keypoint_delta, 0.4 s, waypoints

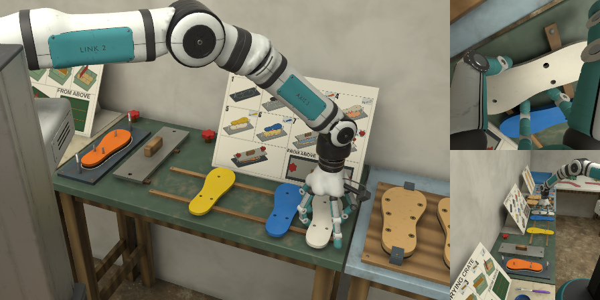R 254 747 915, 0 100 0, -98 0 20, 69, tips 0 -43 147, 107 -35 134, 25 35 146, -25 34 146, -109 -35 133. Base. Camera 767, 1 52 85, 100 -1 0

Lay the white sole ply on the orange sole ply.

R489451505485500504515500498t500502499i501500500m499498500r500499499l500500500
